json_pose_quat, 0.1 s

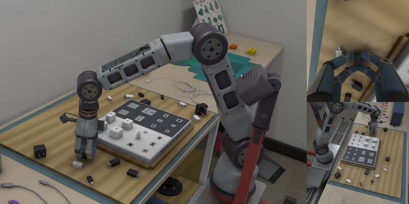R 746 344 33, 0 0 -100, 39 -92 0, 11, tips 18 -14 146, 18 13 146, -18 5 143, -18 -6 143. Base. Camera 108 1214 789, 39 -81 -45, -87 -48 11
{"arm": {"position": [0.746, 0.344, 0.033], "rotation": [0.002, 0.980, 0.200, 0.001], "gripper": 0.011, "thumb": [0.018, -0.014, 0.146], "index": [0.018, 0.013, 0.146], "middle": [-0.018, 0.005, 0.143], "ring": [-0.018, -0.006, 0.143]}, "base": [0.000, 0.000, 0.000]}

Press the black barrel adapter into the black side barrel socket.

{"arm": {"position": [0.736, 0.344, 0.037], "rotation": [0.002, 0.997, 0.083, 0.001], "gripper": 0.000, "thumb": [0.018, -0.008, 0.143], "index": [0.018, 0.004, 0.143], "middle": [-0.018, 0.007, 0.144], "ring": [-0.018, -0.008, 0.144]}}
